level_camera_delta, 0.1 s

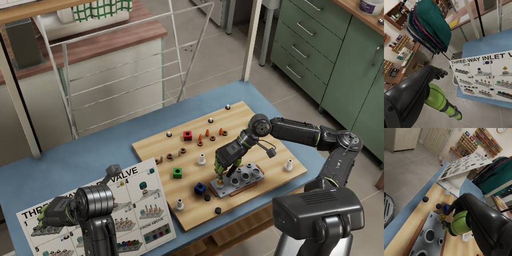R 157 1192 887, -11 99 -7, -87 -13 -47, 6, tips 16 32 124, 16 63 125, 6 44 72, -10 40 64, -21 39 58. L -258 916 521, 0 100 0, 91 0 -42, 96, tips 15 12 123, 21 -106 124, 4 -106 125, -13 -107 122, -28 -104 102. Base. Camera 1287, 3 73 68, 100 -3 0

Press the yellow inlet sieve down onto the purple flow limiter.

R501505501500500502501t500500500i500500500m500500502r500500501l500500500 L499500500500500500500 B500500500
